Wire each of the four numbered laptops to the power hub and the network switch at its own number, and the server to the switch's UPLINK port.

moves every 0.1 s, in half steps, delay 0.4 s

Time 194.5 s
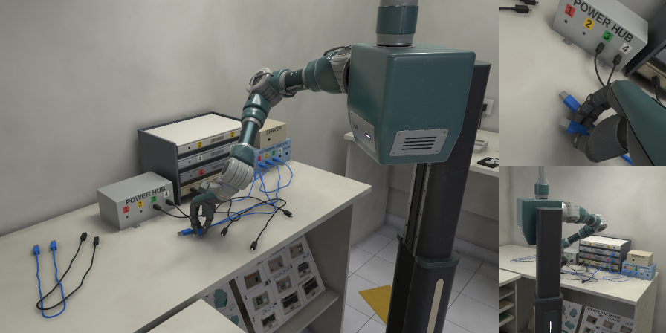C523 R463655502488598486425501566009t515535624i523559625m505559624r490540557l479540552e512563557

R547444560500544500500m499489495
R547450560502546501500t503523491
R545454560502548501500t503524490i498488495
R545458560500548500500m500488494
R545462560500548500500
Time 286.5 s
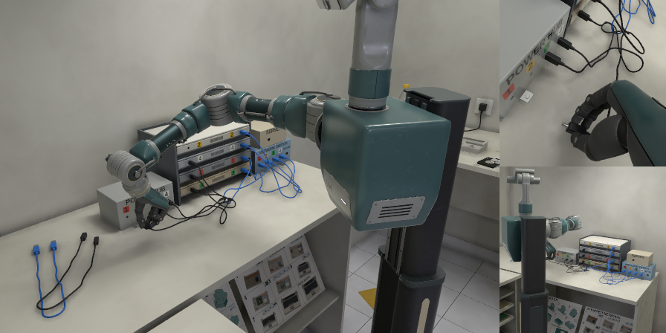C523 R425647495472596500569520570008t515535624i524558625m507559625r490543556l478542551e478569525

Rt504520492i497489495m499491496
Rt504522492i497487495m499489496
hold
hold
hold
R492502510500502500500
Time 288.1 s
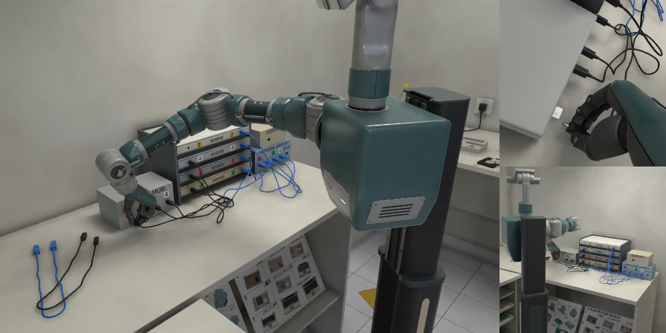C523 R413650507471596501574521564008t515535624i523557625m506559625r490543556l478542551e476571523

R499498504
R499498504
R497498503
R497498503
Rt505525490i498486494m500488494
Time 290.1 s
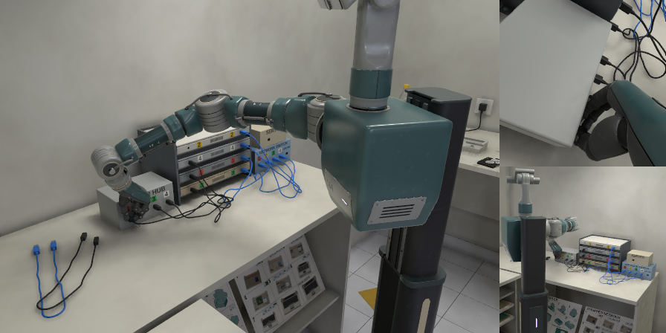C523 R409650511471596502574521564006t514536624i523557625m505558625r490543556l478542551e475572521

hold
hold
R497500501501498503500
R504500493
R504500493
R504500495500500500500
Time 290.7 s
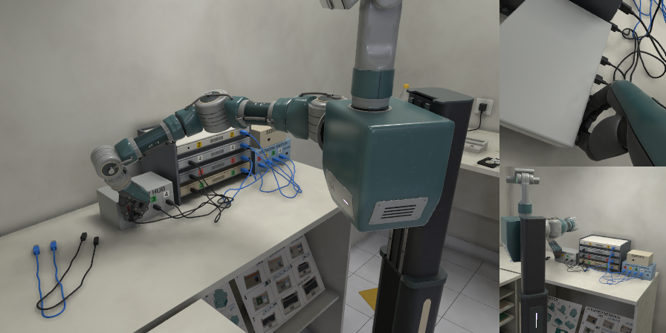C523 R408650511472596502574521564006t513537624i523557626m507558625r490543556l478542551e474572520

hold
hold
Rt503527488i497486494m498488494
R501498498t499500500i500499500m500499500
Rt500499500i500501500m500501500
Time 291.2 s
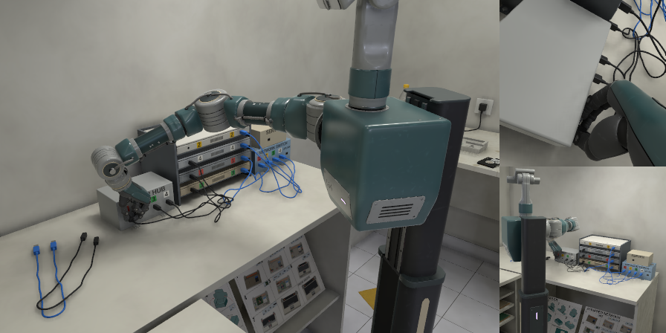C523 R409650511471596502574521564006t514536624i524557626m507558625r490543556l478542551e475572521

Rt500498500i500501500m501501500
Rt500499499i500502499m500501499
Rt500498499i500502499m500502499
Rt500492500i500508499m500508499r500500503l500499503
Rt501493501i499509500m499509500r500499504
Ri500506500r500498507l501498506
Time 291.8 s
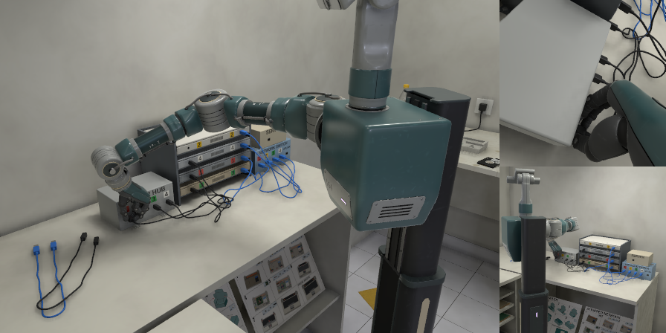C523 R409650511471596502574521564011t514534624i524559626m507561625r490543556l478542551e475572521

Rt501499500i500501500m499500500r500499504l500499504
Rm500497500r500500504l500500503
Rr500500502l500500502
Rr500500502
Rr500500502
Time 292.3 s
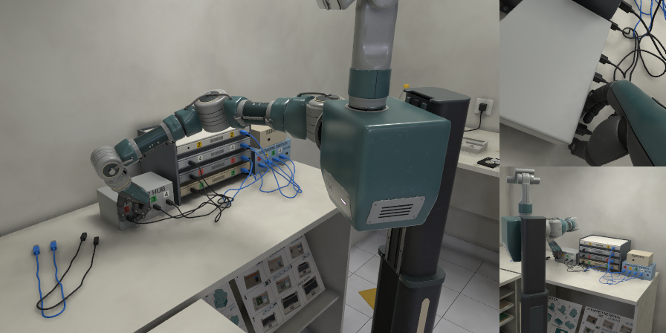C523 R408650510471596502574521564027t515527624i524568625m506570625r490541561l478540555e475572521

R506488496l501500501e495490496
R510472491501500498500r500500502
R512450477504502495500r500499501
R516432459505504491500l500499501
R514426439508506488500
R515436423509506486500e468470445
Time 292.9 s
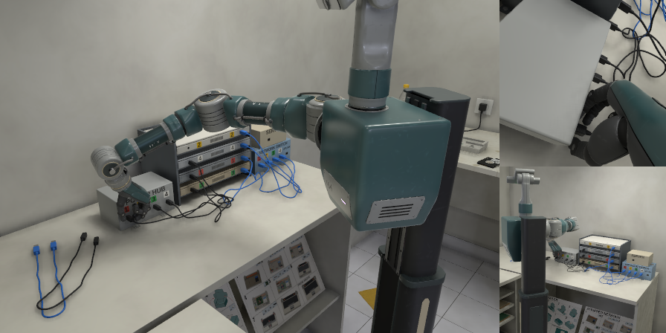C523 R409650510471596502574521564024t515527624i524567625m506567625r490541565l478540558e475571521

R512454426508506488500e469468441
R507474441504504493500e479470451
R505488466501502496500e486486468
R504494487e492496485
hold
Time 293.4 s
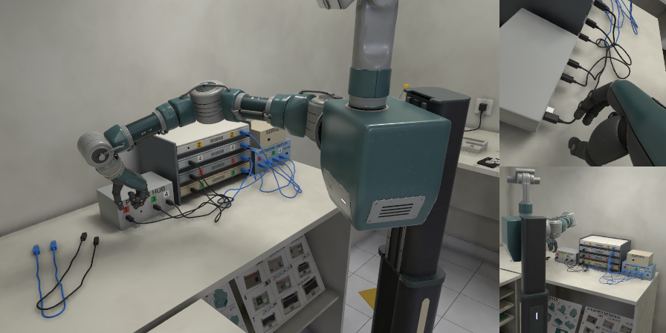C523 R412634498480598508578511562024t515527624i524567625m506567625r490540566l479539560e471564515

hold
hold
R503500499
R505500504500502500500 B500500502
R508498509 B501500504
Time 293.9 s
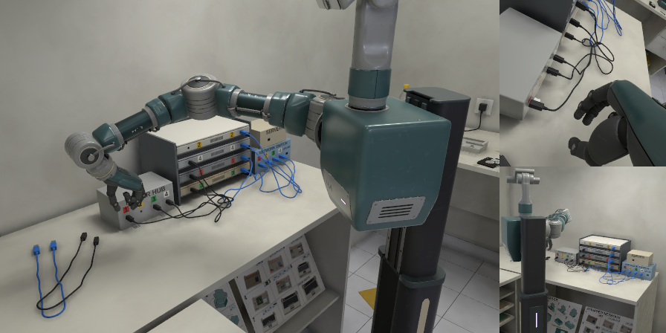C523 R413630490484598510579507561024t515527624i524567625m506567625r490540566l479539560e468559508

R511498512500502500500 B501499506
R512498515500502500500 B502499508
R515498520500504500500 B502499511
R516498522500506500500 B503499512
R520498523500506500500 B503498514
R521498530502506501500 B503498515
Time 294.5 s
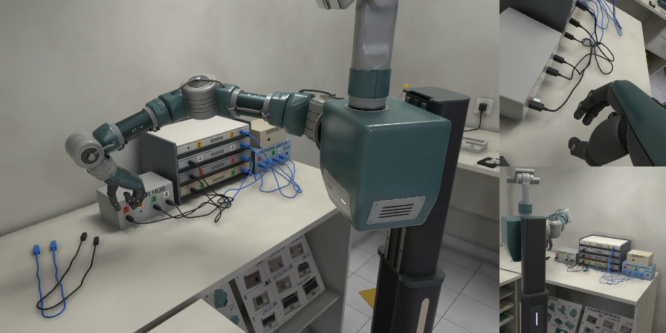C523 R413630491484598510579507560024t515527624i524567625m506567625r490540566l479539560e468559509

R523498533502506501500 B503498517
R524498535500508500500 B503499518
R526498536500508500500 B504498520
R529500539500508500500 B504498521
R528500541500508500500 B504498522
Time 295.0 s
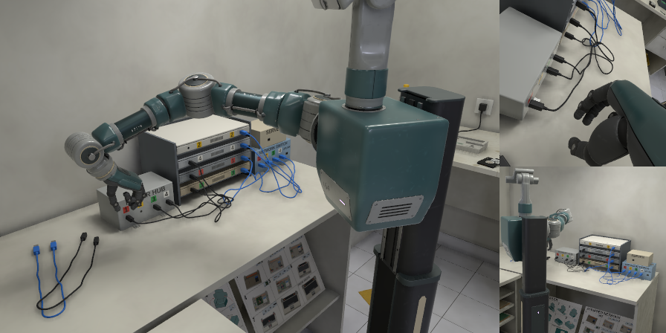C523 R413630491484598510579507561024t515527624i524567625m506567625r490540566l479539560e466559511

R529500546500510500500 B504498522
R532496544500510500500 B505498523
R532498544500510500500 B505497523
R531498546501510498500 B505497524
R531500546501510498500 B504498524
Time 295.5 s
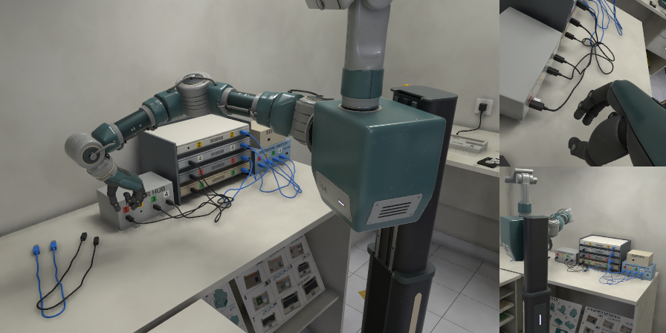C523 R413631490483598510579507561024t515527624i524567625m506567625r490540566l479539560e463559514

R531500546500510500500 B504498524
R532498544500508500500 B505498524
R532496544500508500500 B505497524
R530498544502510501500 B505498523
R528500543502510501500e525500532 B504498522
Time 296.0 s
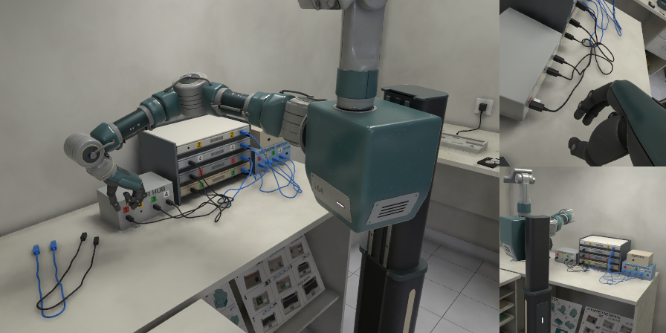C523 R413630491484598510579507560024t515527624i524567625m506567625r490540566l479539560e461559517

R528500541500508500500 B504498521
R528498537500508500500 B504498520
R525498538500508500500 B504498518
R523498533500506500500 B503498517
R521498530500506500500 B503498516
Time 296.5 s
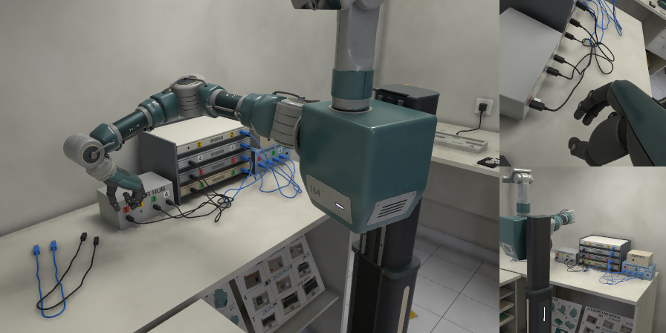C523 R413630490484598511579507561024t515527624i524567625m506567625r490540566l479539560e459560519

R518498527500506500500 B502499514
R516498522500506500500 B502499512
R517500518 B502499510
R514500515500502500500 B502499509
R508498513500504500500 B501499507
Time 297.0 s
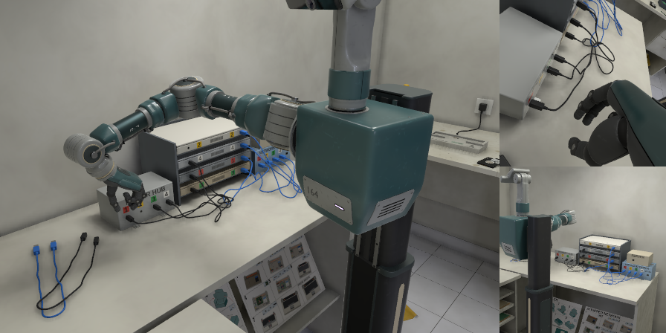C523 R413630490483598510579507561024t515527624i524567625m506567625r490540566l479539560e458562521

R508498509 B501499505
hold
hold
hold
R487490496500504500500
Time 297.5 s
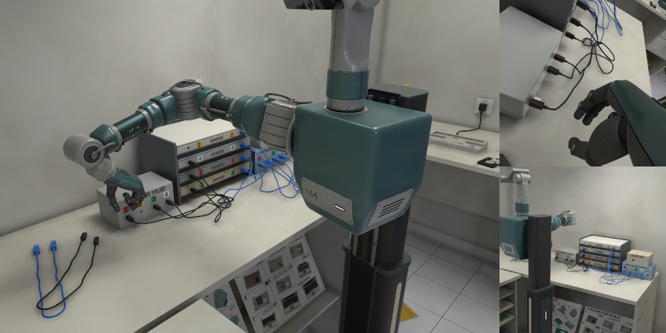C523 R413630490484598510579507561024t515527624i524567625m506567625r490540566l479539560e458564521

R467488491501510498500
R442506485501522496500
R425528479502534494500
R423544478502540494500
R432552482502538494500
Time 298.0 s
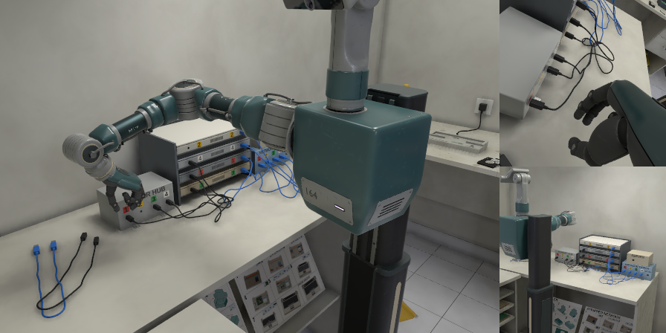C523 R412630490484598510580507560024t515527624i524567625m506567625r490540566l479539560e457563521

R453550490501528496500
R474540496501518498500
R492522499
R502506501499502502500
R504498499
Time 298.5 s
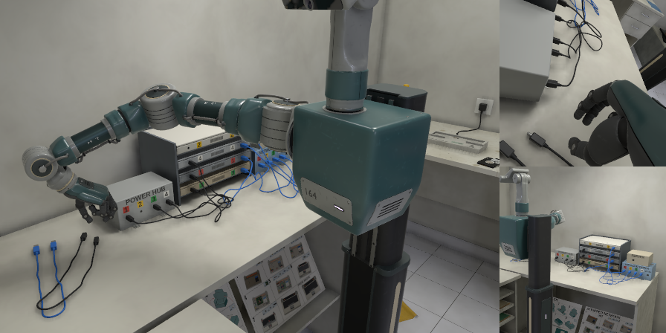C523 R393638485494599515594501534024t515527624i524567625m506567625r490540566l479539560e442565499

hold
hold
hold
R501512515
R498526531500502500500
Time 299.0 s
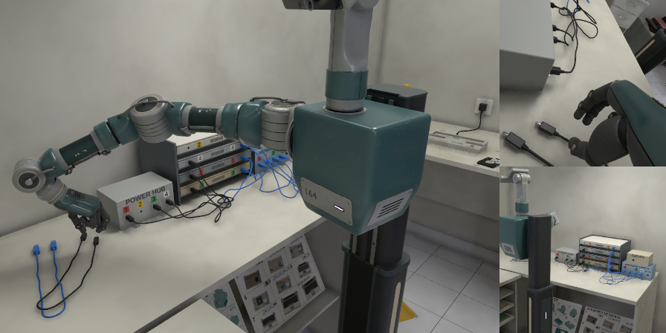C523 R390644485496599516597500526024t515527624i524567625m506567625r490540566l479539560e439569492

R496538537
R497542533
R501540523502500501500
R503534511
R503524503
R504516501
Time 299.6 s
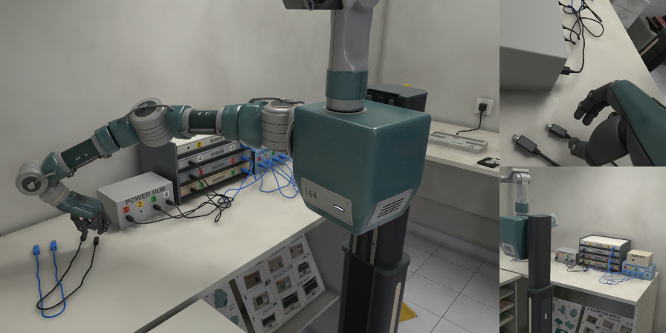C523 R388649490496599516597499525024t515527624i524567625m506567625r490540566l479539560e439572491

R506508500
hold
Rm500500501
hold
Rm500501501
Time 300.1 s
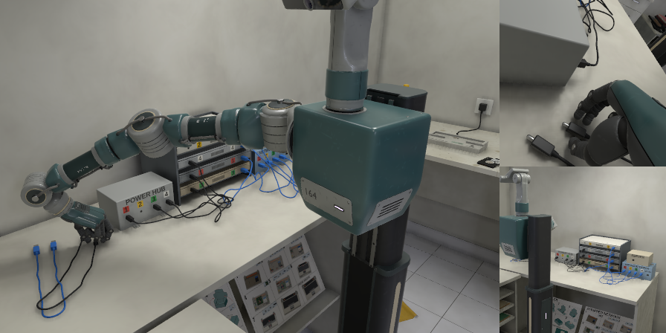C523 R388658494496599517597499525024t515527624i524567625m506567625r490540566l479539560e438578488

hold
Rt500504500i500496500m500496500
hold
Ri500496500m500495500
R502500501499502502500t500503500i500495500m500495500
Rt500503500
R504500499500500500500i500496500
Rt500499500i499500500m500501500
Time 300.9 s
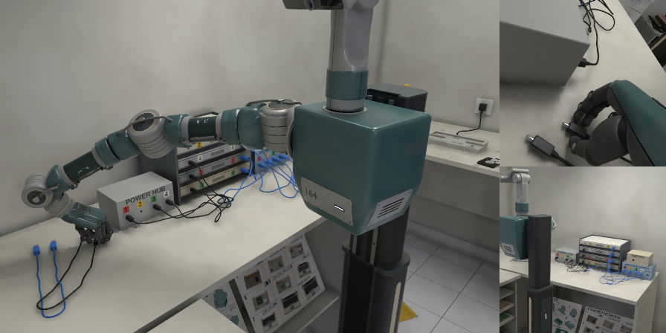C523 R388658494496599517597499525019t515530624i524564625m506563625r490540566l479539560e438578488

Rt500506498i499497499m500497499r500500499l500500499
Rt501514496i499494498m499494498r500500497l501500497
Rt502519494i499491497m499492497
Rt502517494m499492497r500500497l501501497
R509488499t503527488i497485494m499487493r500500497l501500497
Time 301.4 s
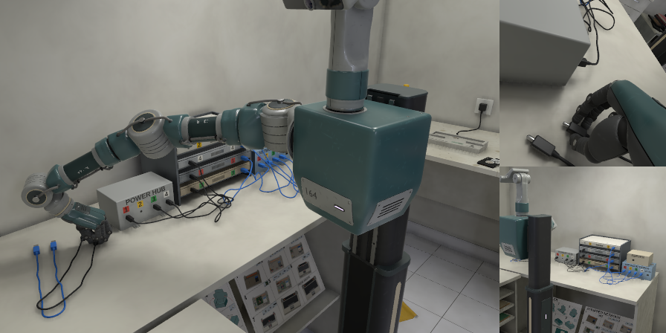C523 R388658494496599516597499524012t515532624i523560625m507559625r490540566l479539560e438578487

R517468499t505536480i496480491m499482490
R537452502t503530485i497483493m499485492r500500497l500500498
R564446505499498502500t503526489i499484494m500487494r500500497l500500498e531450584
R585448510499494502500t502528486i501481492m500486493l500501498
R603452513499490502500t502531484i499480491m501484492r499501498l500501498
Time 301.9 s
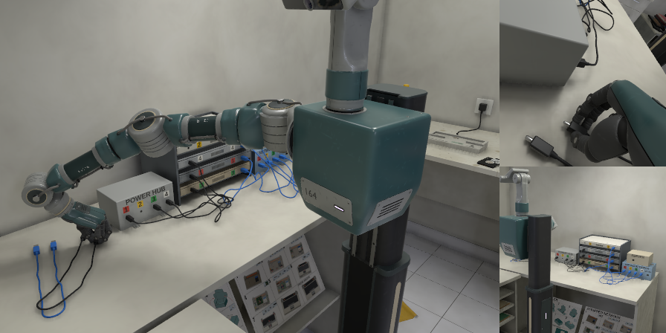C523 R388657493496599516597499525007t516536623i523559625m506558624r491540561l479539555e438577488

R612454519501486504500t502532483
R614456524500484506500t502531485i498482492m499485492r499501499l500501499
R613456529498482506500t502529486i497486494m495485492r500501499
R610456537498480506500t502527488i497488495m497486493l500501499
R606456542498478506500t503525489m501487493r500501499
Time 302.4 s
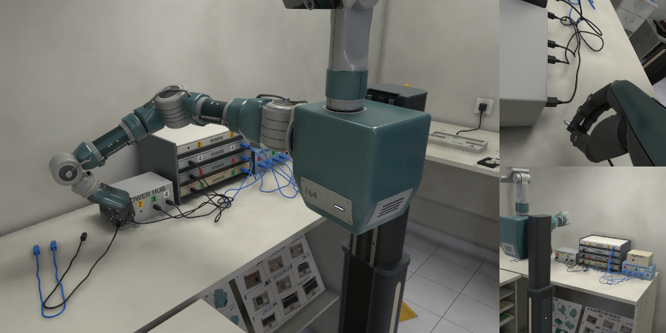C523 R409644496493598516595502530007t516536623i523558625m508557624r490540558l479540552e450566512

R602454547497476508500t503524490i497489496r500501499l500501499e618508565
R599452552497476508500t503523491m498488494e624482557
R593450561498478506500r500502499
R586446565496480505500t503522491e640432530
R578444570496482507500i498489496e644396510
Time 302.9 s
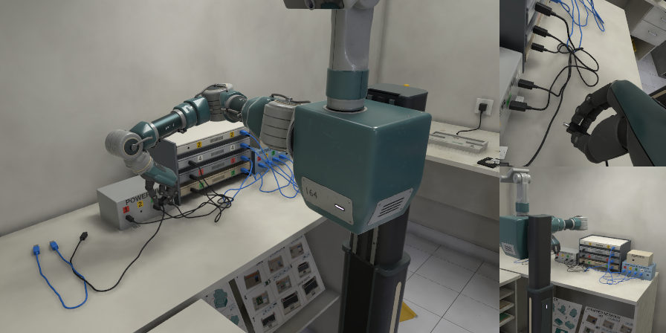C523 R437632505482598511587510548007t515535623i525557625m507558625r490542557l478541551e478570537

R569442576498482506500t502518493i498491496m499490495e645382490
R556446578498484506500t502517494i498492497m500491496e634394471
R540454575499488504500i499491497e608428469
R519474561499492502500t502519493i499490496m500490495e568472481
R505492542499496502500e533494490
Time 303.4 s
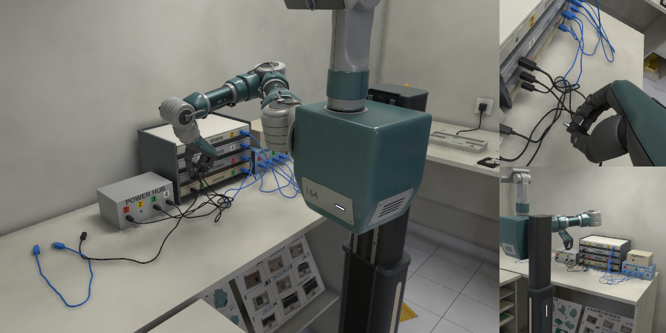C523 R460617522474596504575518563007t515535623i523558625m506557625r490543556l478542551e515556547

R498500518t502520492
R499498504
Rt502521492
Rm499489494
R501500496
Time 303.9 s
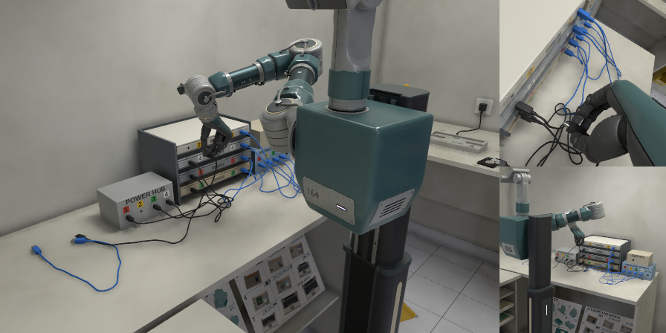C523 R467609538471596500569521569008t515535624i524557625m507557625r490543556l478542551e539540541

hold
R497500495
R496502492
hold
hold
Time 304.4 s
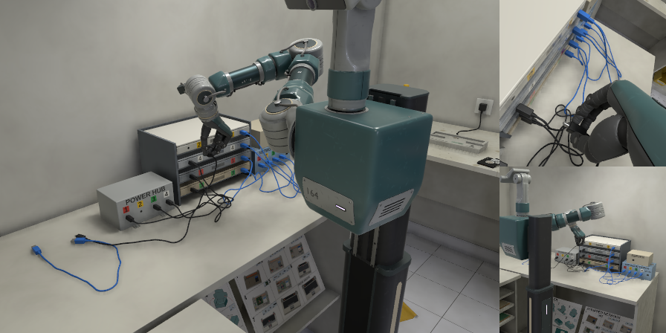C523 R467609539471596501569521569008t516535624i524557625m507557624r490543556l478542551e540540541

R501498498
hold
R494498504500498500500
R484500516498496499500
R471502528499496497500
R462502538499496497500
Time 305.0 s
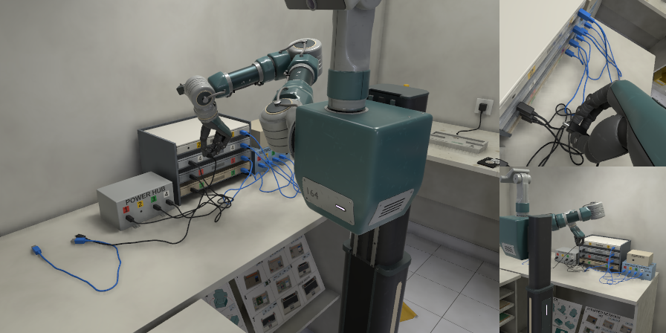C523 R467609538471596501569521569008t516535624i524557625m508557624r490543556l478542551e539540541

R461502542499494497500e467512510
R465502537499496497500
R471502528499498497500
R479500518500498500500
R488498511
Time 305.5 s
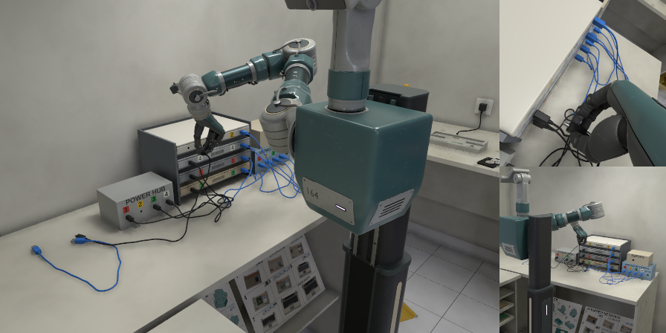C523 R460610546473596498567521571008t516535624i524557625m508557624r490543556l478542551e536540542

R492498506
R494498504
R495498503
R496500501
R496500501
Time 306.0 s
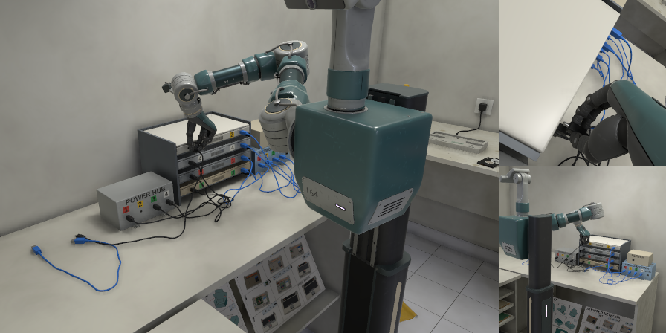C523 R454610552474596497566521573008t516535624i524557625m508557624r490543556l478542551e530542543

R495498503
R495498503t503523491i498490496m498488494
R495498503t504526489i498488496m498486493
Rt505529487i497487495m498485492
Rt505531486i497486494m498484491
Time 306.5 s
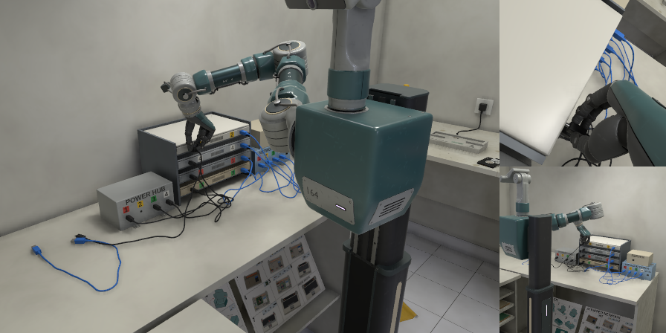C523 R453610553474596497566520573007t515535624i524557625m508557624r490543556l478542551e529542543

Rt505530486
Rt505529487i498487495m496485492
R496500499t507540477i497481491m495480488
R494500498t508544472i496479489m497478486
R494500500t509546471i495477489m500477486
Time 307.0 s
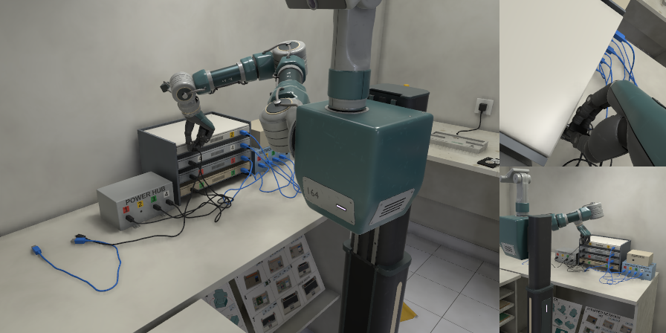C523 R453610554474596497566520573007t515535624i523557625m509556624r490543556l478542551e529542544

R489498503
R484498503m498476485
R484498503501500503500i494477488
R484500505
R484500505
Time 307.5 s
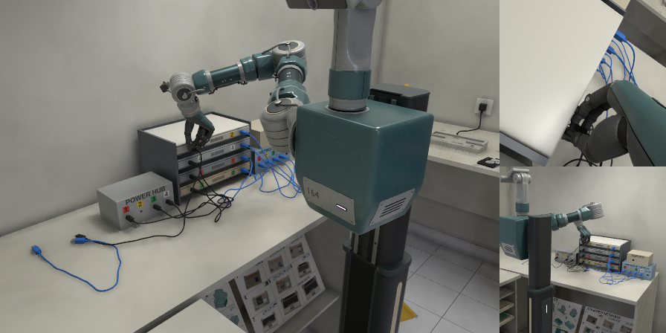C523 R453610554474596497566520573006t515535623i525556625m506556624r490543556l478542551e528542544

R483498507t507546471i494476488m498477487
R483498507501498503500
hold
hold
hold
